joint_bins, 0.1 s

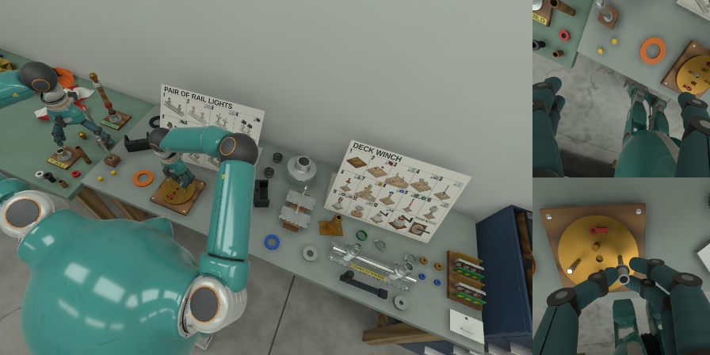R joints 127 16 -102 89 -66 66 -1, 379 107 100, 4 -7 -100, 0 -100 7, 8, tips 0 -12 145, 12 17 146, -12 10 146. L joints 117 113 -83 125 -65 98 -27, 309 381 266, 1 0 -100, 42 -91 0, 126, tips 0 75 145, 12 -74 147, -12 -74 147. Torso joints 467. Base. Camera -29 -316 954, 54 14 -83, 37 -92 9

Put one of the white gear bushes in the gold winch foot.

125 126 128 122 131 131 123 0 128 128 128 128 128 128 128 128 128 128 128 128 128 128 128 128 255 128 128 128 128 128 128 128 128 128 128 128 128 128
